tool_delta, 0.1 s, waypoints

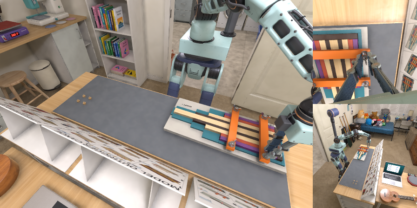R 399 500 265, 0 100 0, -20 0 -98, 16. Base. Camera 610, -1 71 71, 100 1 0

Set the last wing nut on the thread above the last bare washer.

R500500504500500500484 B500500500
